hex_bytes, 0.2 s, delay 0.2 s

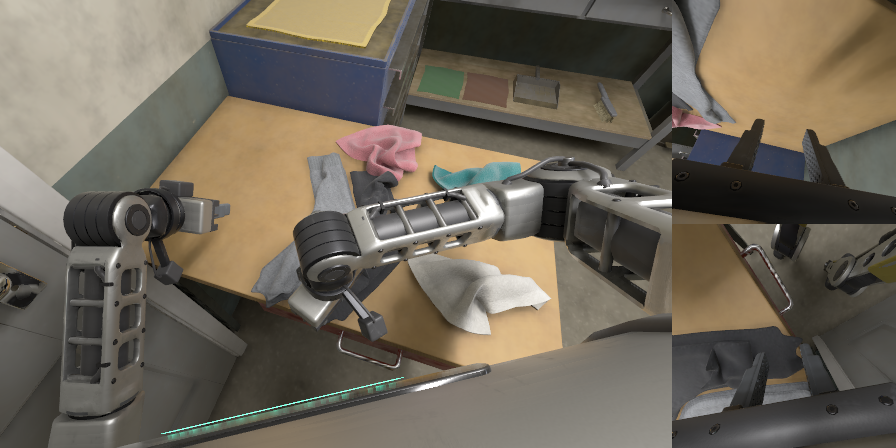R -10 488 152, 0 100 1, -61 1 -80, 38. L -226 434 313, 10 77 63, -99 0 16, 46. Base. Head -12 57. Camera 1340, 0 84 54, 100 0 0

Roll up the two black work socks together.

7F97F28377F880980FA16800800800800800800943800800800800800
